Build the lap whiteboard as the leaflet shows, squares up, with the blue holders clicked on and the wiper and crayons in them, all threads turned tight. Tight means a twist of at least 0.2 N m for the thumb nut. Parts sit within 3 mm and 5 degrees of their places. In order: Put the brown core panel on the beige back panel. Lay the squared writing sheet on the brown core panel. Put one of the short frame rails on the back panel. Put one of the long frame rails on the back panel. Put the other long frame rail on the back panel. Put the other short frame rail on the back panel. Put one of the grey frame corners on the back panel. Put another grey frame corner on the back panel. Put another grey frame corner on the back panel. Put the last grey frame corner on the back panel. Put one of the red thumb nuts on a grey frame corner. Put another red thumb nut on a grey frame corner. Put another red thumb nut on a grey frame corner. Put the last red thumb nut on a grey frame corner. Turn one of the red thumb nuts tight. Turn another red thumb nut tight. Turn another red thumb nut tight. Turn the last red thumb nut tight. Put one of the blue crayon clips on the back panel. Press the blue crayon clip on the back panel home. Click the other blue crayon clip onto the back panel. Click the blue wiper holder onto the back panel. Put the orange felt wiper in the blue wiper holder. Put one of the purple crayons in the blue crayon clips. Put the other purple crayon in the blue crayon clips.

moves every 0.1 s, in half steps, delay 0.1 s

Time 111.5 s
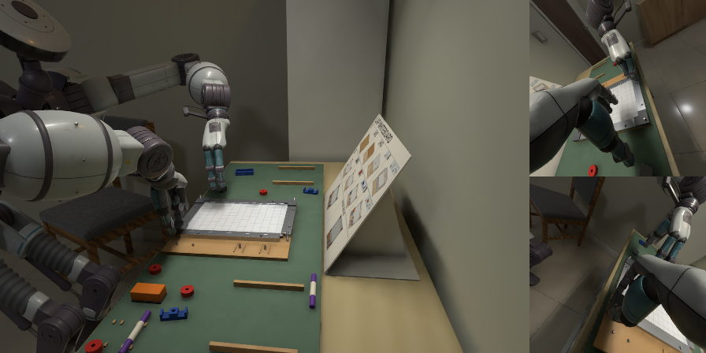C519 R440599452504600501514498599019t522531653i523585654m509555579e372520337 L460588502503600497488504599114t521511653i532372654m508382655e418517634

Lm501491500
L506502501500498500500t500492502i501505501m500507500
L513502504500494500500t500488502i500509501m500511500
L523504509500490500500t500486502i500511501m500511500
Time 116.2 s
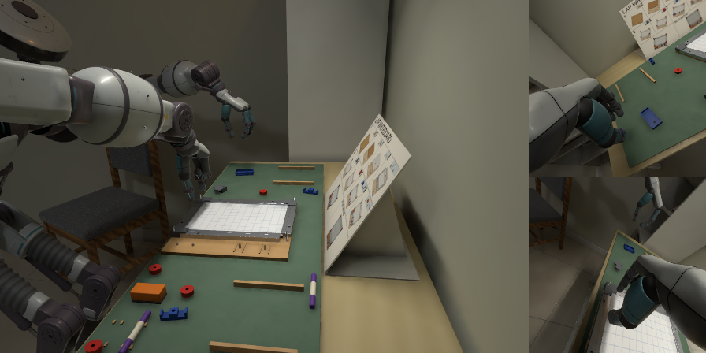C519 R450589490502600500532500595027t521525653i522591655m509554592e403501365 L470576588500600500401500516027t522466653i533418655m509418655e357537667

R533502619502518500500e574462609 L499506506
R533500619502518500500e568470611
R530504615502516500500e562480610
R526520597502514500500e552492596
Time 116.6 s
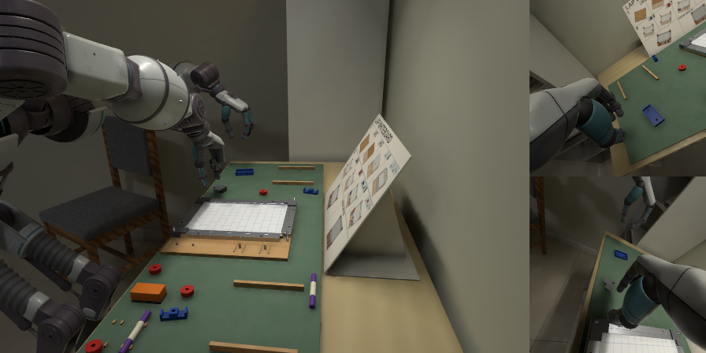C519 R457590514500600500544500590027t521525653i522591655m509555593e418495388 L470577589500600500401500514027t522466653i533418655m509418655e356538667

R521536574502512500500e543512575
R512538541
R504530514
R502516500
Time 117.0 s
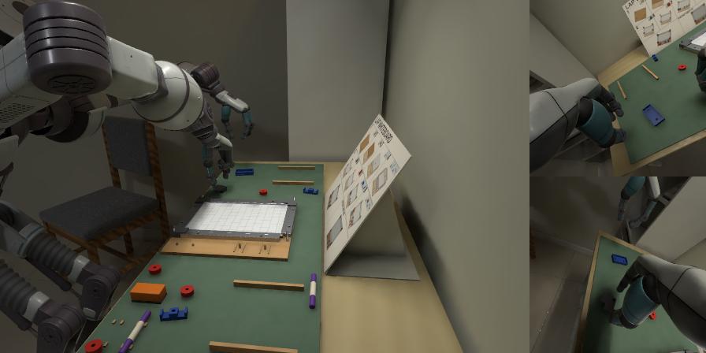C519 R459596525499600500548500588027t521525653i522591655m509555593e424497399 L470577589500600500401500515027t522466653i533418655m509418655e356538667

R502508498
hold
R502502500
hold
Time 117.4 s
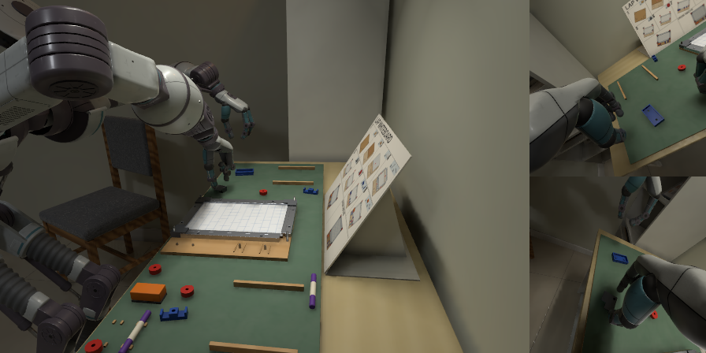C519 R459598525500600501548500588027t521525653i522591655m509555593e425498398 L470577589500600500401500515027t522466653i533418655m509418655e356538667

hold
R500514498
R500530498500502498500
R500534498
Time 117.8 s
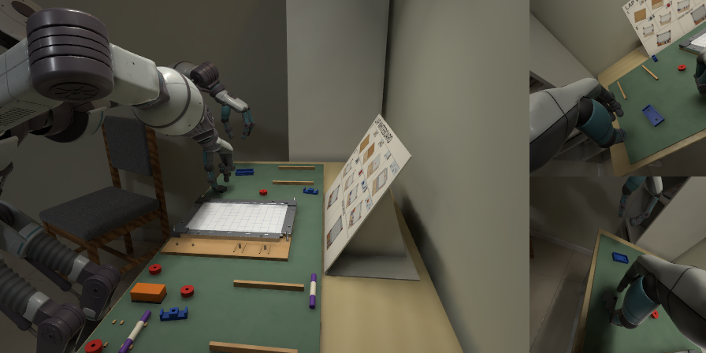C519 R459600524500600501549499587027t521525653i522591655m509555593e425500398 L469577589500600500401500515027t522466653i533418655m509418655e356538667

R500526500e507514507
hold
R500504500
hold
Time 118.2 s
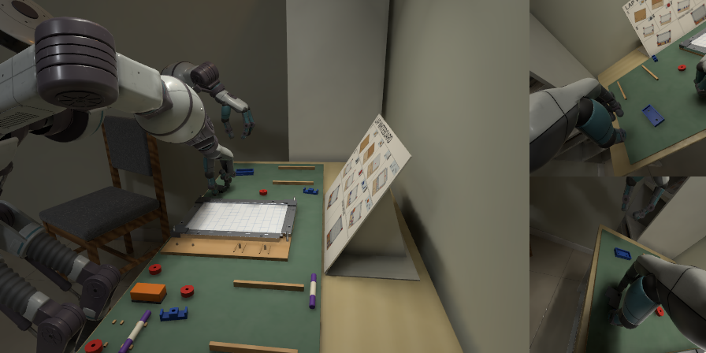C519 R459604524501600501549499587027t521525653i522591655m509555593e426502399 L470577589500600500401500515027t522466653i533418655m509418655e356538667

hold
Rt500502500i500497500
Rt500505500i501494500
hold
Rt500504500i501494500
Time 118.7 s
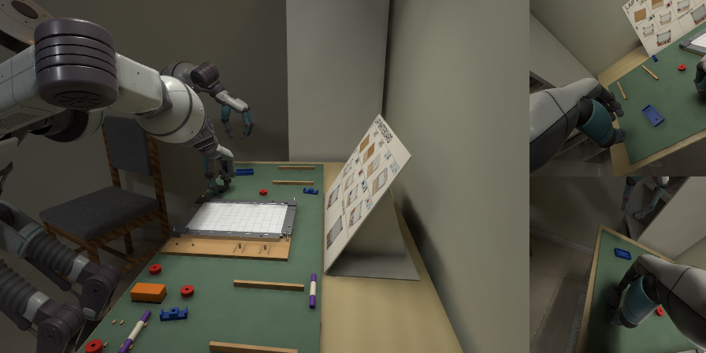C519 R459604524501600501549499587022t521529653i522587655m509555593e426502399 L470577589500600500401500515027t522466653i533418655m509418655e356538667

Rt500499500i500498500
Rt500503499i500495499m500500499
Rt501508498i501491498m500499496
Rt501511498i501489498
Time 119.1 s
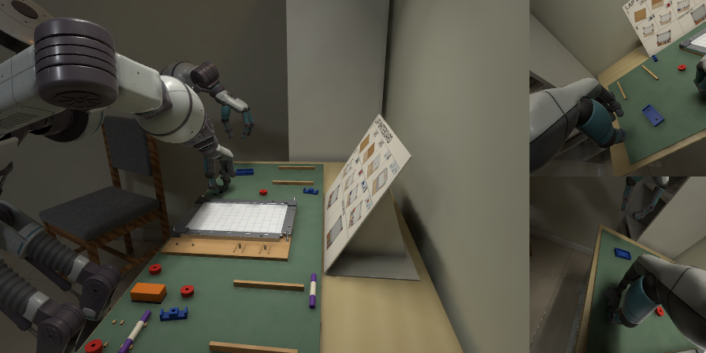C519 R459604524501600501549499587020t521529653i522585655m509555591e426502399 L470577589500600500401500515027t522466653i533418655m509418655e356538667

R500498500m500500496
R500484500t501511498m500500496
R502464498m500500496
R507442489500504500500m500500496e480460489
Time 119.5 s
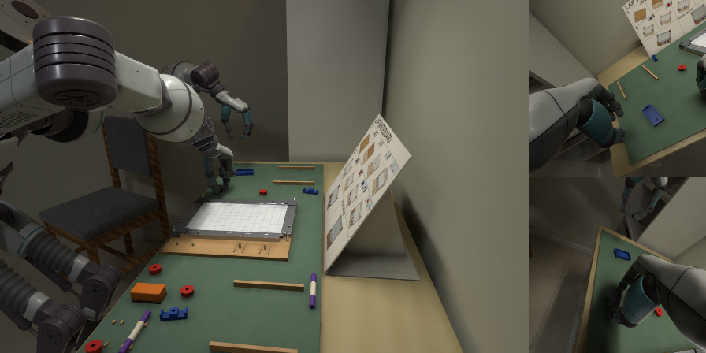C519 R460601524501600501549499587019t521530653i522585655m509554586e425500398 L470577589500600500401500515027t522466653i533418655m509418655e356538667

R514430474500512500500i502490497m500500496e470450474
R534444439500526500500e463462455
R551468406500538500500m500500496e458480435
R563492386500546502500
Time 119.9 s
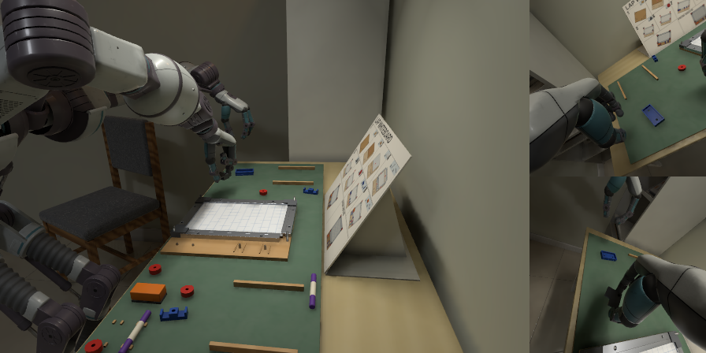C519 R466590513501600501563499578019t521530653i523585654m509554582e418493390 L469577589500600500401500515027t522466653i533418655m509418655e356538667

R566498384500548500500e467536422
R566502384498548500500i501490498m500501498e467540424
R566502384498546500500e467526438
R566500384498546500500e467508452
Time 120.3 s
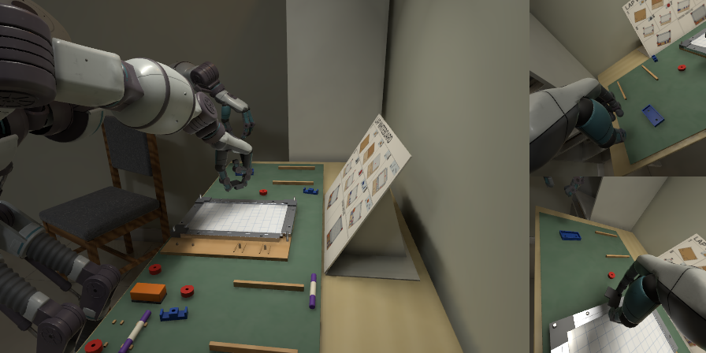C519 R479590489500600501585499553020t521530653i523585654m509555579e411499375 L470577589500600500401500515027t522466653i533418655m509418655e356538667

R567498386498548498500e470508458
R565500386498548498500e473508463
R564502384498548500500e478506473
R566500384498548500500e481504477
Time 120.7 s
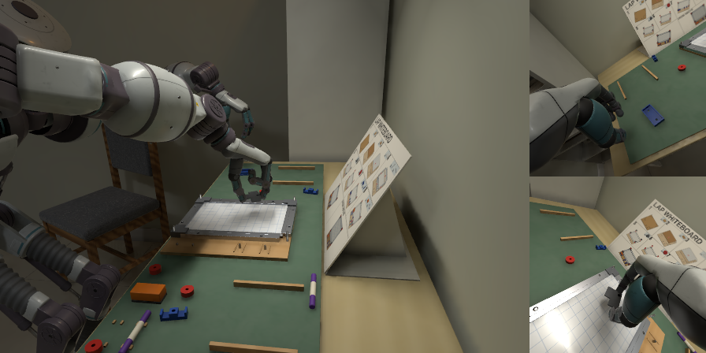C519 R492589465500600501598500522020t521530653i523585654m509555579e405501367 L470577589500600500401500515027t522466653i533418655m509418655e356538667

R565500386498548498500e485508480
R560504395498544498500e490508485
R552510410498538498500e497506494
R536516440498524498500e502506500
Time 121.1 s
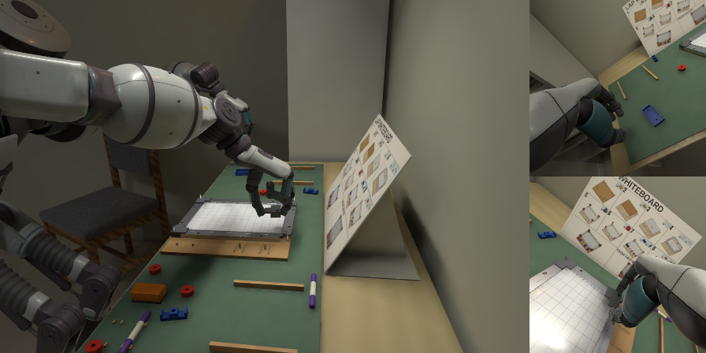C519 R504590443500600502600500491020t521530653i523585654m509555579e402503363 L470577589500600500401500515027t522466653i533418655m509418655e356538667

R520518469498512498500
R507514491
R504506497498502500500
hold
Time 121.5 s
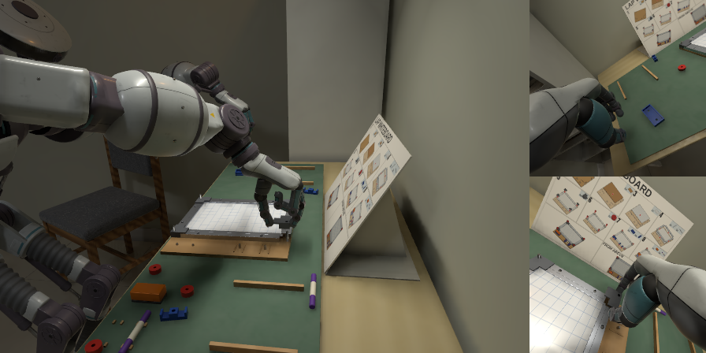C519 R507593439500600501599500485020t521530653i523585654m509555579e403504363 L470577589500600500401500515027t522466653i533418655m509418655e356538667

R500502500
hold
hold
hold
R500500500
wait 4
R502506500504498499500
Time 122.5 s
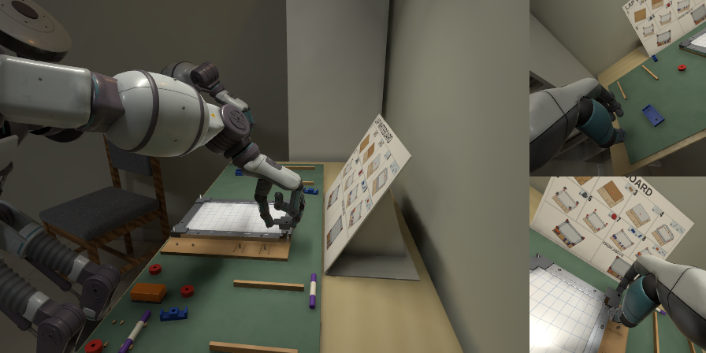C519 R507593439500600500599500485020t521530653i523585654m509555579e403504363 L470577589500600500401500515027t522466653i533418655m509418655e356538667

R504514497504496501500
R501524496504496501500
R500528500
R500526500
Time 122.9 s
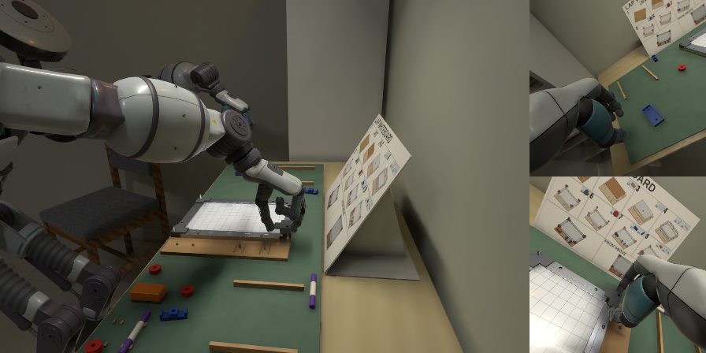C519 R507597439500600503599501488020t521530653i523585654m509555579e403507362 L470577589500600500401500515027t522466653i533418655m509418655e356538667

R500518500
R500508500
hold
hold
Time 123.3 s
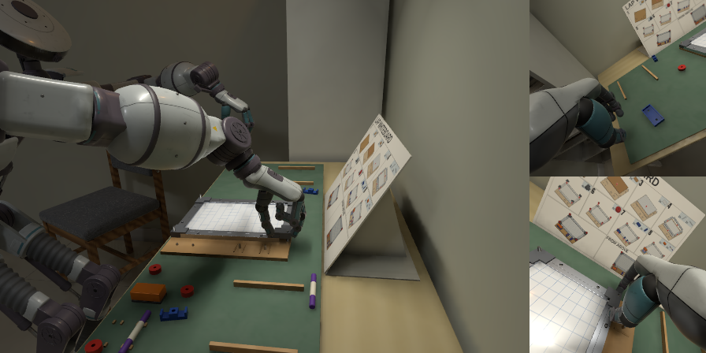C519 R507599439500600503599501488019t521530653i523585654m509555579e404508362 L469577589500600500401500515027t522466653i533418655m509418655e356538667

Rt501507499i501492499
Rt500503500i500497500
Rt500499500i500501500
hold
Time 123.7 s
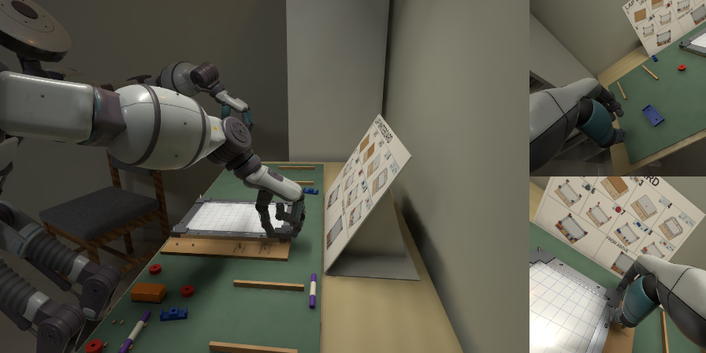C519 R507599439500600503599501488021t521530653i522586655m509555579e404508362 L469577589500600500401500515027t522466653i533418655m509418655e356538667

Rt500499500
Rt500499500i500501500
Rt500496500i500503500
R500502500
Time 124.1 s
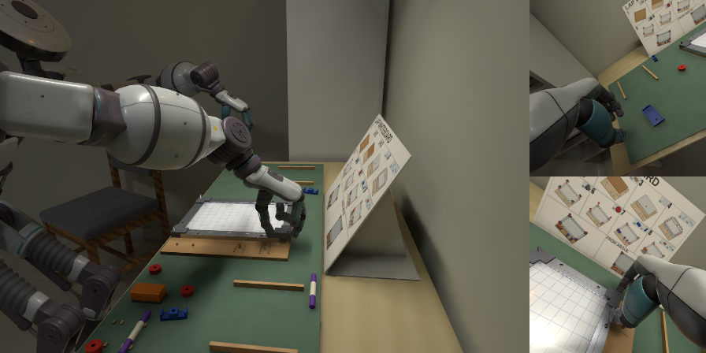C519 R507599439500600503599501488022t521529653i523588655m509555579e404508362 L470577589500600500401500515027t522466653i533418655m509418655e356538667

R500488500t500495500e499484504
R498470498
R491446491500494498500t500499500m500499504
R479440481500486500500i499501500m500500507
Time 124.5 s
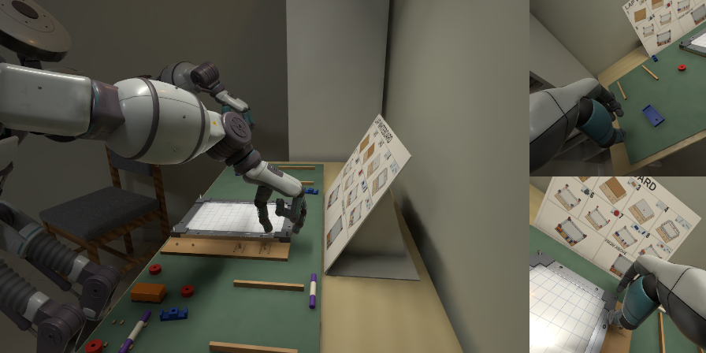C519 R507594438500600503599500489028t521524653i523590655m509555579e402505361 L470577589500600500401500515027t522466653i533418655m509418655e356538667

R462452463500472500500m500501509e439514440
R449476451500464500500m500500508e427534428
R455494454502468500500m500500507e435532439
R472498472502478502500m500500503e459514465
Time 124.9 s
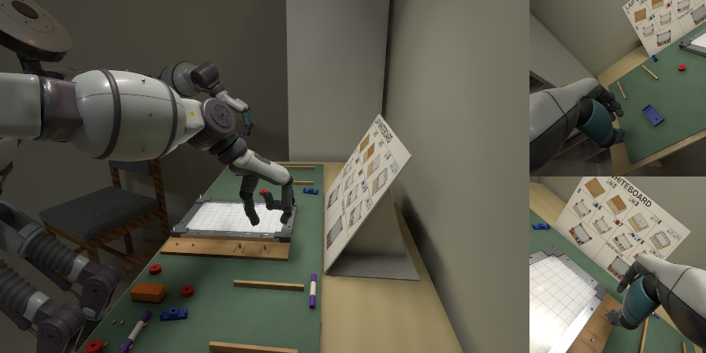C519 R498587430500600503600499510027t521525653i522590655m509555590e389509349 L469577589500600500401500515027t522466653i533418655m509418655e356538667

R488500490m500500502e482502486
R496500499500496502500m500500502
hold
hold
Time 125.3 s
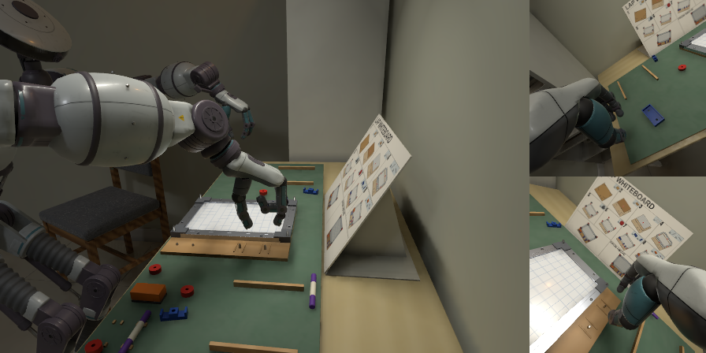C519 R496587429500600503599500515027t521525653i522591655m509555592e386509348 L470577589500600500401500514027t522466653i533418655m509418655e356538667

hold
hold
Rt500499501i500502500m500500501
Rt500491502i501512502m499500513
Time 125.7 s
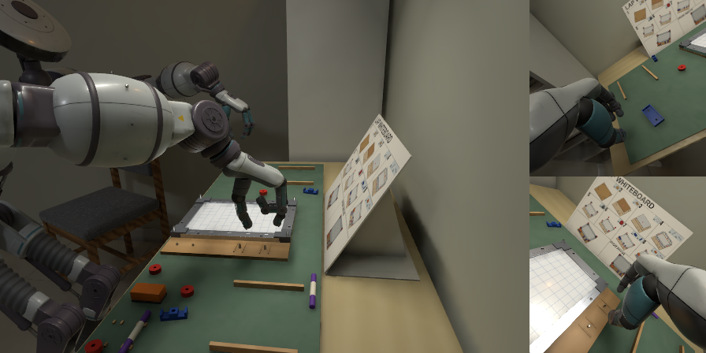C519 R496587429499600503599500515028t521525653i522591655m509555593e386509348 L470577589500600500401500515027t522466653i533418655m509418655e356538667

Rt500478502i505525502m498517541
Rt500468499i509532499m497546556
Rt501473498i510526497m501566546
Rt501481497i508516497m502554521
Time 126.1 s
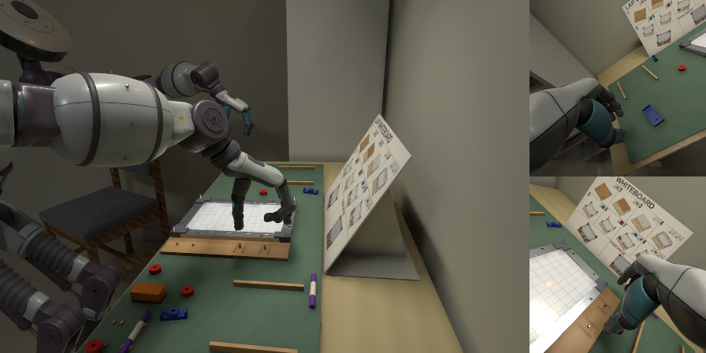C519 R496587429499600503599500515093t521495654i530623655m506594650e386509348 L470577589500600500401500515027t522466653i533418655m509418655e356538667

Rm503535504
Rm501516500
hold
Rt500501500i500498500m500498500 L500500498
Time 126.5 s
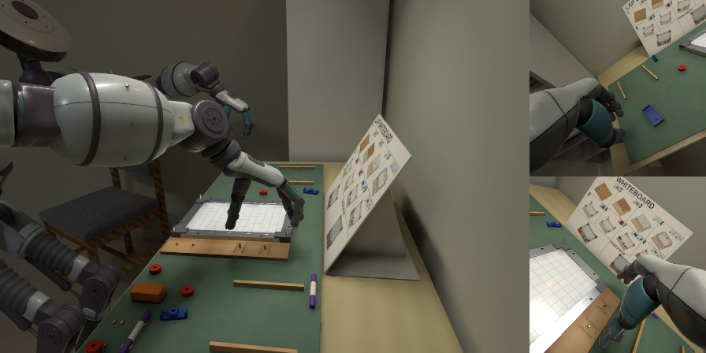C519 R496587429499600503599500515119t522486652i534629654m509629655e386509348 L470577589500600500401500515027t522466653i533418655m509418655e356538667

R493502493500496500500t500504501i500495501m500492500 L506504485500508500500
R484504484500488500500t500507501i500493500m500489500 L513508466500516500500
R471506470500478500500t499509501i500494499m500489500 L522516438500530500500
R460508459500472500500t499511500i500495498m500489500 L530520413500542500500
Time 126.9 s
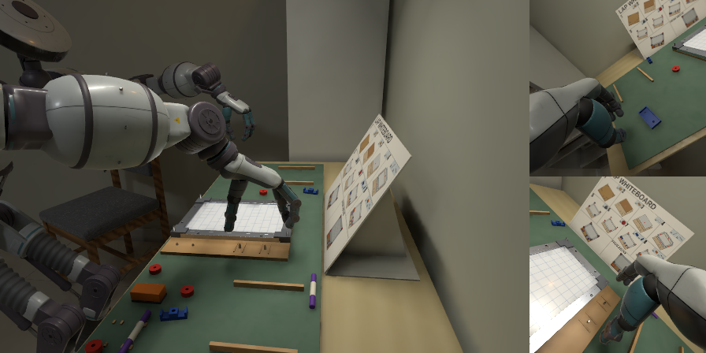C519 R493587426499600503597500523105t522493653i534619656m509619654e382511345 L472579582500600500403500526027t522466653i533418655m509418655e361535666

R448510449500464500500t499511500i500494499m500489500 L535524394500550500500
R439510442500456500500t500511500i500492500m500489500e423524454 L538526385500554500500
R435510439500452500500t500511500i500490500m500489500 L540526383498556500500
R432510437500452500500t500511500i500489500m500489500 L540526383498556500500
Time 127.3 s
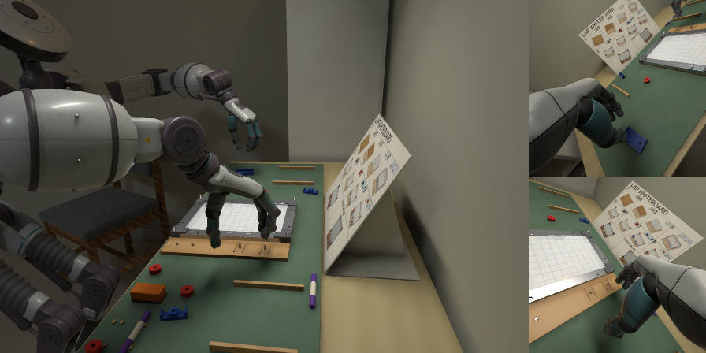C519 R481589414500600501587499549080t521507653i534610655m509605654e368516336 L479584560500600501419499559027t522466653i533418655m509418655e381529660

R432510437500452500500t500511500i500489500m500489500 L540526383498558500500
R432512435500452500500t500511500i500489500m500489500 L542528383498558500500e614482437
R434512437500452502500t500510500i500489500m500489500 L542528383498556500500e613486427
R437514440502456502500t500509500i500489500m500489500 L542528383498556498500e614494417
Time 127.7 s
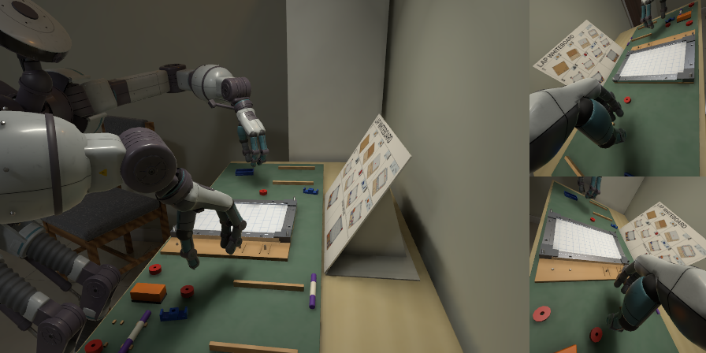C519 R468592401501600500566499575054t521520653i534596655m509591655e353524329 L488590536500600501450499586027t522466653i533418655m509418655e405525646

R449518453502464502500t500509500i500489500m500495500 L535532394500550498500
R462526463500472502500t500509500i500489500m500495500 L532534411500542500500
R479522481500482502500t500509500i500495500m500496500 L520532443498528500500
R491518491t500503500i500496500 L510528472498514500500
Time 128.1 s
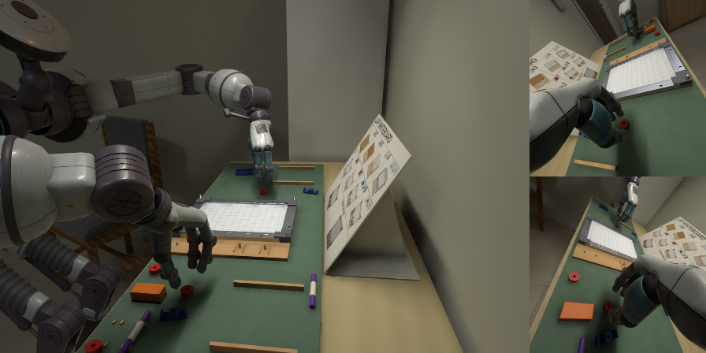C519 R460596393501600501549498587033t521530653i534584655m509584655e346528327 L494596517500600501478499598027t522466653i533418655m509418655e423528631

R496510499t500504500i500498500 L503518493
R498506500t500501500 L500508498
Rt501500500
Rt500501500
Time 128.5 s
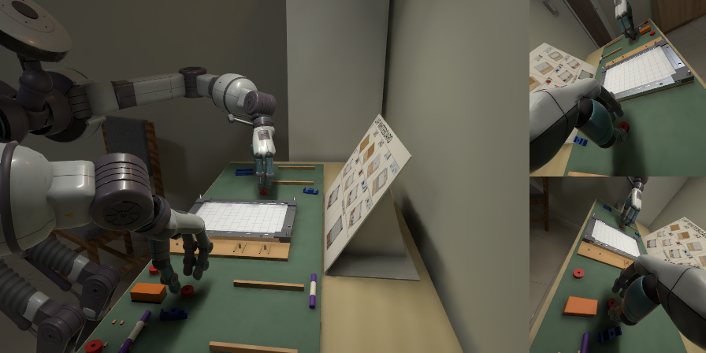C519 R459598393501600501548499587028t521533653i534582655m509582655e346529327 L494599516500600500479500598027t522466653i533418655m509418655e424530630

hold
Rt500502500 L500500502500502500500
hold
L500500500500500500500
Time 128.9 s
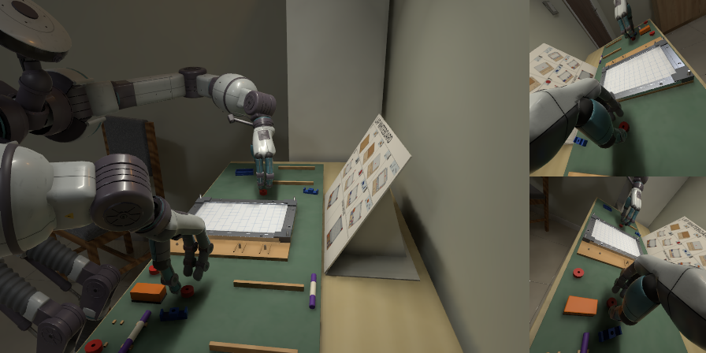C519 R459598393501600501548499587027t522534653i534582655m509582655e347529327 L494599516500600500480500598027t522466653i533418655m509418655e424530630

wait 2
R500516500498500500500 L500518500e500500500
R500532502498498500500 L500532502
R500536502 L500536502
R500528500 L500528502
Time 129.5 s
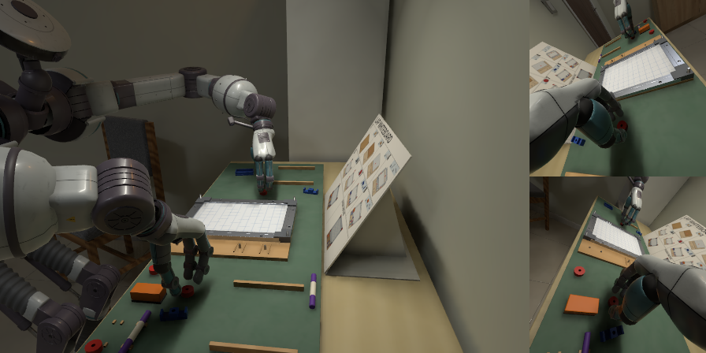C519 R459602394500600500548500588027t522534653i534582655m509582655e348530327 L494603517500600500480500598027t522466653i533418655m509418655e424531630

L500516500
R500504500
R500502500 L500500500
hold
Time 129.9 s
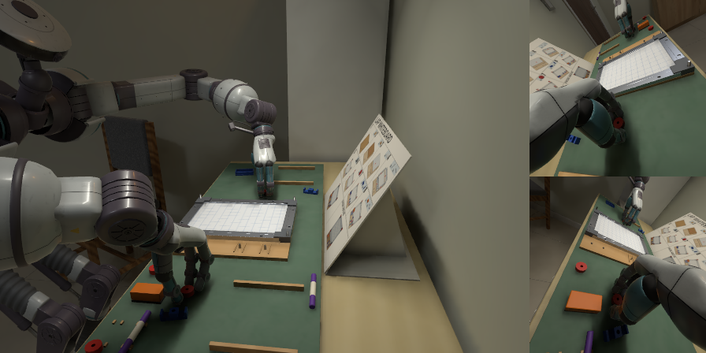C519 R459604393501600500548500588027t522534653i534582655m509582655e348530327 L494606517500600500480500598027t522466653i533418655m509418655e424532630

Rt500501500i500498500m500498500 Lt500498500i500503500m500502500
Rt500505500i500495500m500495500 Lt500494500i500506500m500505500
Lm500505500
Rt500505500i500494500m500495500 Lt500494500i500506500m500505500
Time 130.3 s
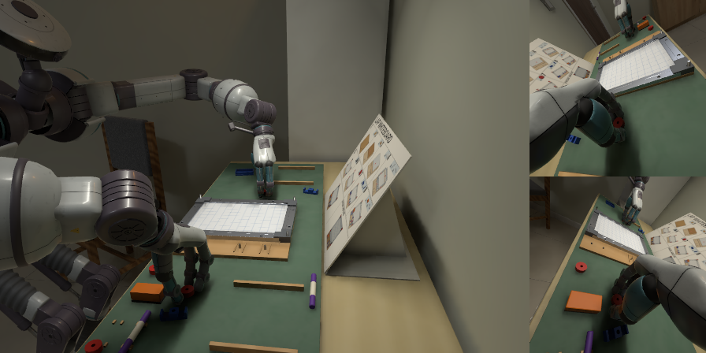C519 R459604393500600500548500588022t522536654i534578655m509578655e348530327 L494606517500600500480500598019t522462654i533423655m509422655e424532630

Rt500506500i500494500m500495500 Lt500499500m500506500
Rt500502500i500494500m500498500 Lt500497499i500502499m500501499
Rt500504499i500499499m500499499 Lt500493498i500503499m500502499
Rt500508497i499498498m500498498 Lt501490497m500501498
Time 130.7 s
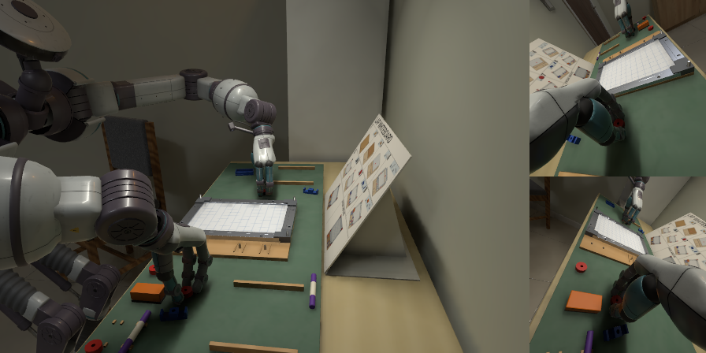C519 R459604393500600500548500588019t522536654i534574655m509576655e348530327 L494606517500600500480500598017t521462654i534425655m509423655e424532630

R500500500t500511497m500497498 L500498500i499503499m500503499
R500486500 L500484500i499505498m500504498
R502466502t501508498i499496499m500496499e500488500 L502466498500498500500
R509444509e506476501 L507446491500496500500e503476495
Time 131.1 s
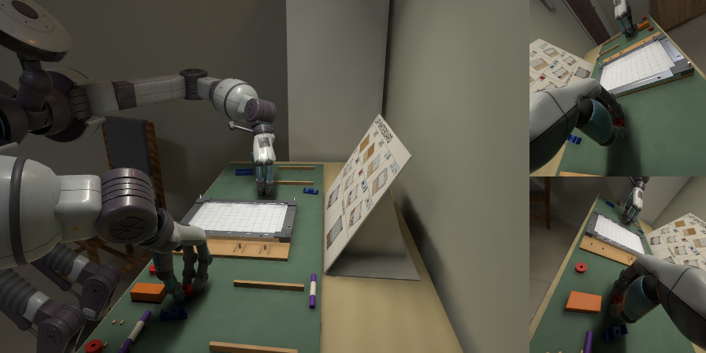C519 R459601393501600500548500588017t521538653i534576654m509576654e347529327 L494603517500600500479500598016t521460653i534424655m509424654e424531630

R523436521 L516438482500490500500e508468489
R551450545 L538450456500476500500e525460466
R581472569e595476531 L559470431500462500500
R597492583e611480541 L573488413500456500500
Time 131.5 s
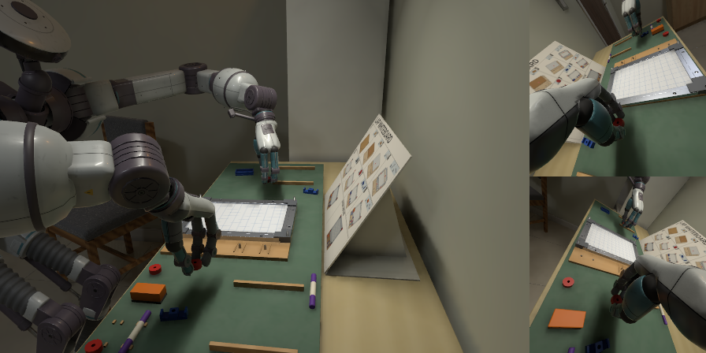C519 R469590402501600500548499588017t521538653i533575654m509576655e358523331 L501592508500600500464500593015t521460653i534425655m509424654e429523624

R597506583e612490547 L574504413500454500500
R596498581e609484553 L567500420500456498500
R593500584500502498500e603486556 L552502436499464496500
R593498584e600492565 L535504459499476496500
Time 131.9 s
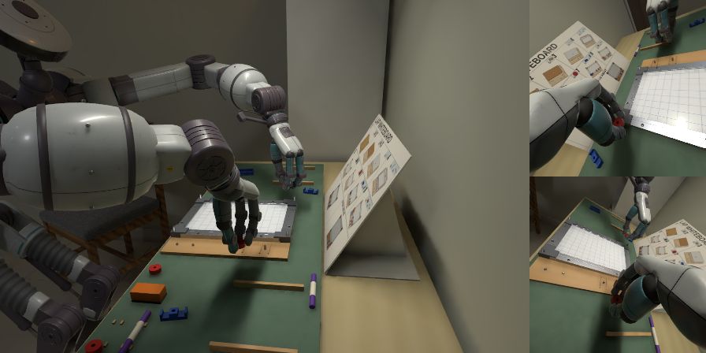C519 R489591419500600500548500588017t521538653i533575654m509576655e382520342 L515592492499600501439499579015t521460653i534425655m509424654e439517608

R593500584e599496569 L519512479499488496500
R588502576e584500565 L509510493500494498500
R574506564e571504559 L503506495
R548508542e546506540 L501500496500498498500
